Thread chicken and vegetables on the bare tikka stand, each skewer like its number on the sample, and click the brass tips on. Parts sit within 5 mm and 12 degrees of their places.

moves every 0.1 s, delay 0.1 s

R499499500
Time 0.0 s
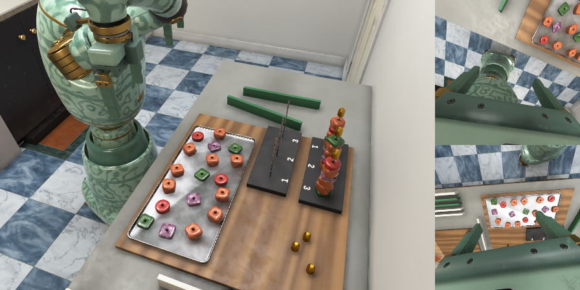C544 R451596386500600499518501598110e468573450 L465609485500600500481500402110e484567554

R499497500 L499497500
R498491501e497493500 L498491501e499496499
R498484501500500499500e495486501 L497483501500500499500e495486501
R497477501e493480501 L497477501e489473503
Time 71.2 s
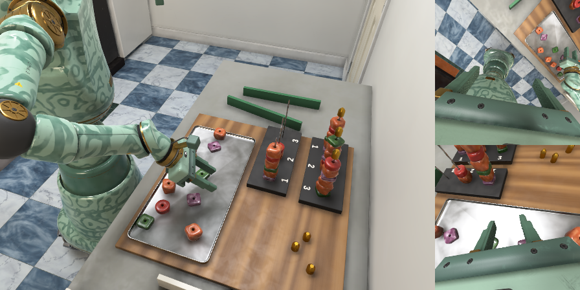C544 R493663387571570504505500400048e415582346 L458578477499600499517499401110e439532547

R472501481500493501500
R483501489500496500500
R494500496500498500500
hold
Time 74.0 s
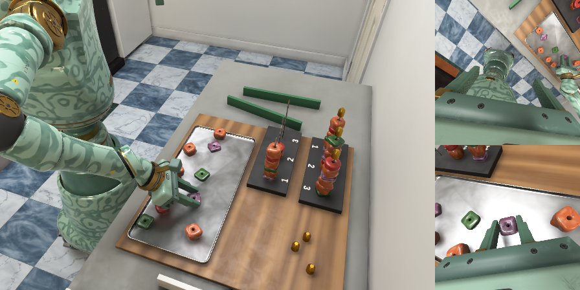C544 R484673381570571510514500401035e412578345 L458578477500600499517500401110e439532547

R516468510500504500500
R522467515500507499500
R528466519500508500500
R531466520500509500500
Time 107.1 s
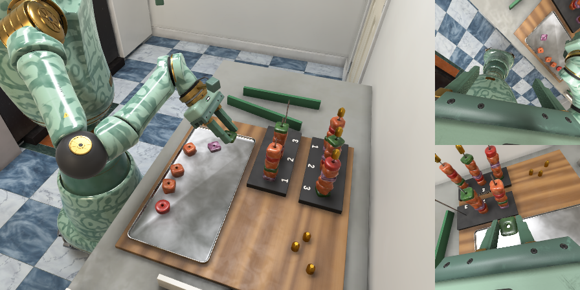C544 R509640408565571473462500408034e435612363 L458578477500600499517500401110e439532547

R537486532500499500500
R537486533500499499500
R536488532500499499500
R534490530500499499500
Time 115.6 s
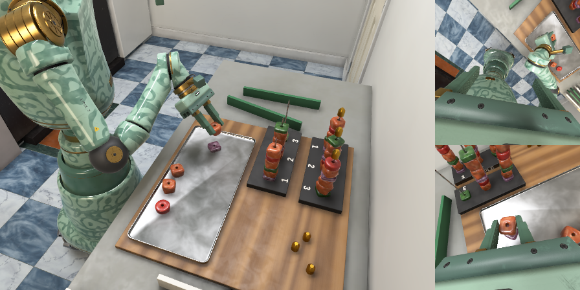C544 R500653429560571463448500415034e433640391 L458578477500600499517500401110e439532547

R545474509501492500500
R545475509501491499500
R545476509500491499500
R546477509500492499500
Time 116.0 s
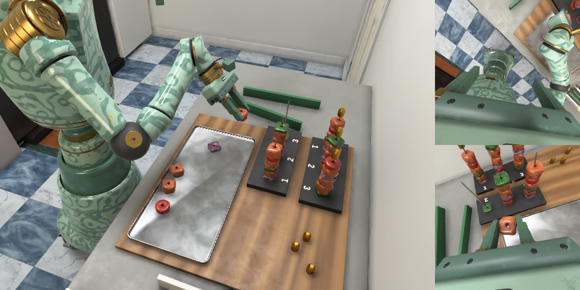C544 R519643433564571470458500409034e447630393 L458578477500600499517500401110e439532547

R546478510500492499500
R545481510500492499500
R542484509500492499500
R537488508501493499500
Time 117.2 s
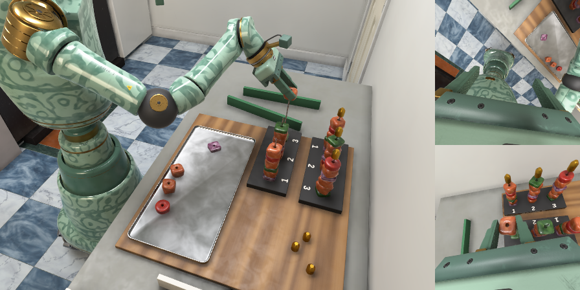C544 R551630438568571482475500403034e463613401 L458578477500600499517499401110e439532547

R500505500
R500508500
R500510500
R500513501
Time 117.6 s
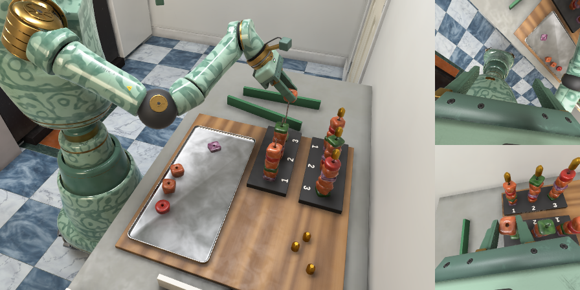C544 R551632438568571482475500403034e463614401 L458578477500600499517499401110e439532547

R499517500
R499526500
R499533500
R499538501
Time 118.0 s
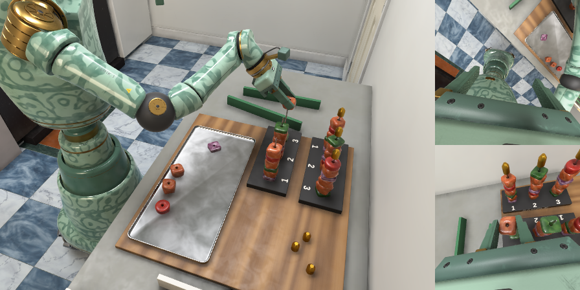C544 R551640438568571482475500403034e461617401 L458578477500600499517499401110e439532547

R499542501
R499544500
R499542500
R499530500
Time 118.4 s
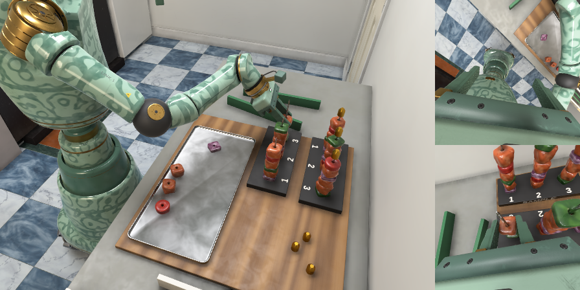C544 R551657439568571482475500403034e459621402 L458578477500600499517499401110e439532547

R499517501
R499506500
R499502500
hold
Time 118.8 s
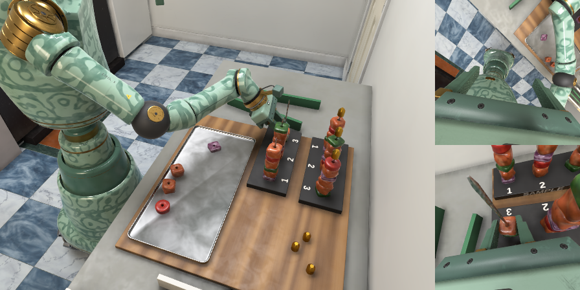C544 R551666439569570482475500403034e457624403 L458578477500600499517499401110e439532547

hold
R500501500500500501510
hold
hold
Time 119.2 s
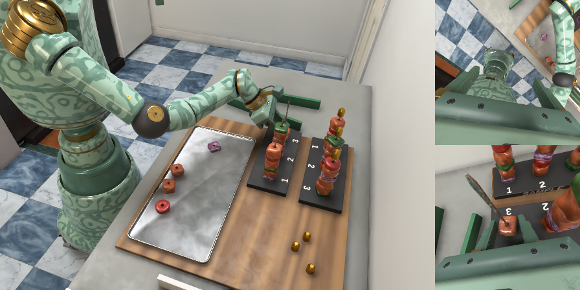C544 R551667439568571482475500403044e457624403 L458578477500600499517499401110e439532547

hold
R493498501
R481498502500499499500
R469499500500496499500
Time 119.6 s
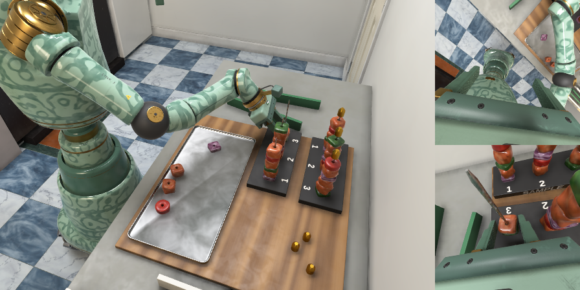C544 R549666439568571482475500403044e457624403 L458578477500600499517499401110e439532547

R460498497500491500500
R455497492500488500500
R452496486500486500500
R451496481500486500500
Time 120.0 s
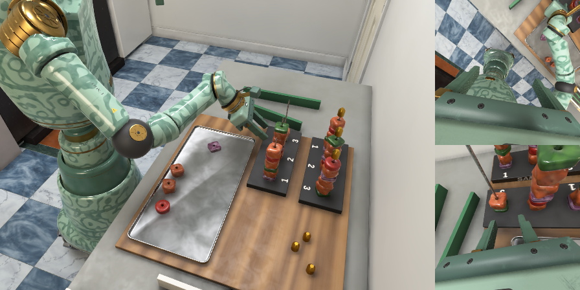C544 R533666437571570491488500401044e449627390 L458578477499600499517499401110e439532547

R453495477500485500500
R454495475500485500505
R455495474500485501500
R455496474500486501500
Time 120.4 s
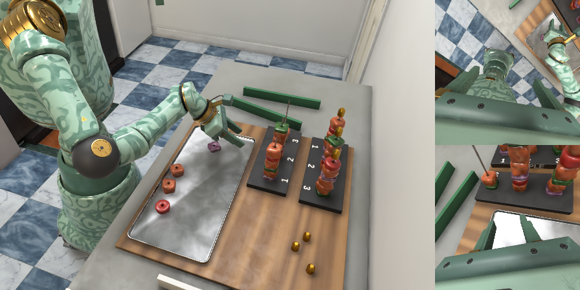C544 R513664428571570506509500400049e435619368 L458578477499600499517499401110e439532547

R455496474500486500500
R455496473500485500500
R454496473500485500500
R455497475500485500500
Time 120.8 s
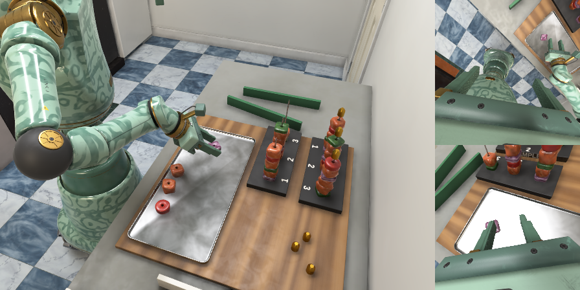C544 R494662417568570520529500404049e422601351 L458578477499600499517499401110e439532547

R455498477500485500500
R457499480500486500500
R461500483500488501500
R471500487500491501500
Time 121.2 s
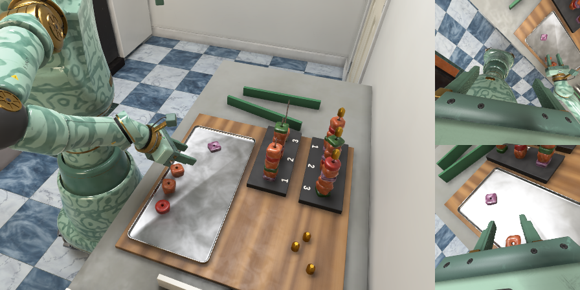C544 R477662409563570533547499412049e414577346 L458578477499600499517499401110e439532547

R486500493
R496500498
hold
hold
R499510500500500500496
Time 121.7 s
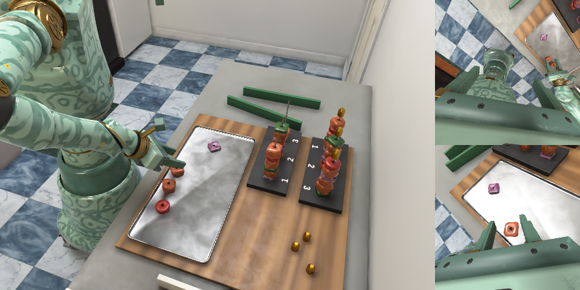C544 R471662406561571537552500415049e411569346 L458578477499600499517499401110e439532547

R499520500
R500522500
R500517500
R499510500
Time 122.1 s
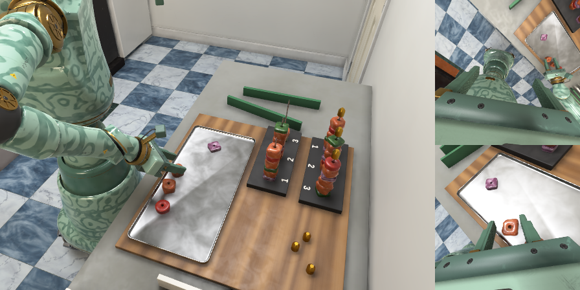C544 R471668406560571537552500415049e412575345 L458578477500600499517499401110e439532547

hold
hold
R500499500500500500486
hold
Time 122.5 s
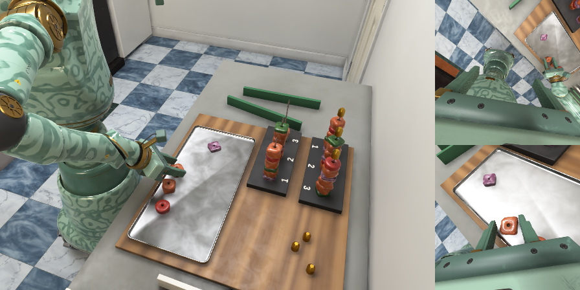C544 R471671406560571537552500415045e413578345 L458578477500600499517499401110e439532547

hold
hold
R506489502
R513478505500502500500
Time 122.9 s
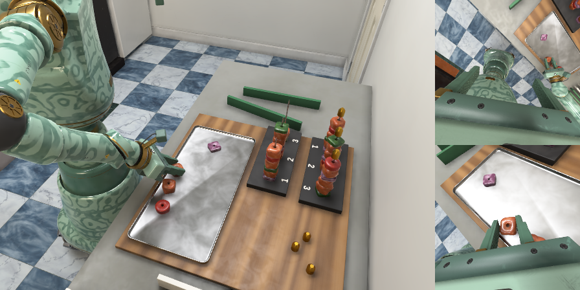C544 R471670406560571537552500415033e413578345 L458578477500600499517499401110e439532547

R522473509500506500500
R530472513500510500500
R537473516500512500500
R540474517500513500500
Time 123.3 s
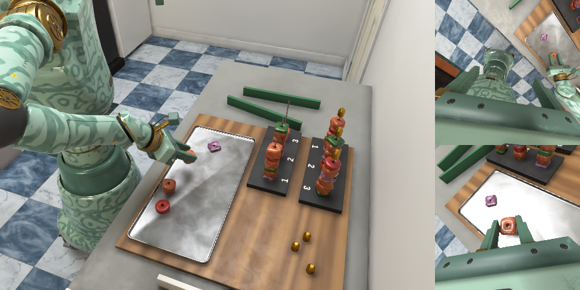C544 R482659410564571531543500410033e414576346 L458578477500600499517500401110e439532547

R542475518500513500500
R542476518500513500500
R543476519500513500500e528546518
R542477519500513500500
